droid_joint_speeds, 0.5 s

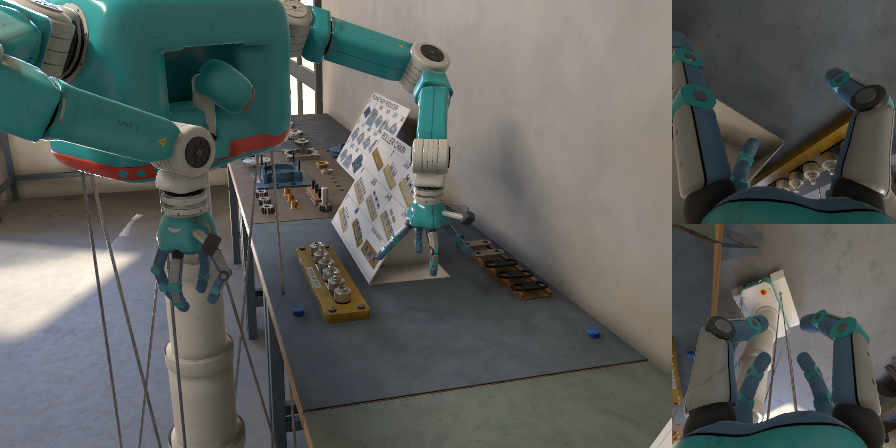R joints 73 64 -98 134 68 -67 -116, 293 -239 201, -1 0 -100, -90 -43 1, 44, tips 0 -29 123, 29 0 123, 0 29 123, -29 0 123. L joints 54 56 -85 103 -113 66 17, 388 284 102, -2 3 -100, 70 -71 -3, 93, tips 0 56 124, 92 0 112, 0 -50 123, -95 0 110. Torso joints 667. Base. Camera 943 -758 597, -57 75 -34, 80 60 -1

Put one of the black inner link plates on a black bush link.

[0.00, 0.00, 0.00, 0.00, 0.00, 0.00, 0.00, 0.65, 0.000, 0.000, 0.000, 0.000, 0.000, 0.000, 0.000, 0.000, 0.000, 0.000, 0.000, 0.000, 0.06, 0.02, -0.01, -0.79, 0.46, -0.24, -2.07, 0.26, 0.000, 0.000, 0.000, 0.002, 0.000, -0.002, 0.000, -0.012, 0.000, -0.002, 0.000, -0.001, 0.000, 0.000, 0.000, 0.000]
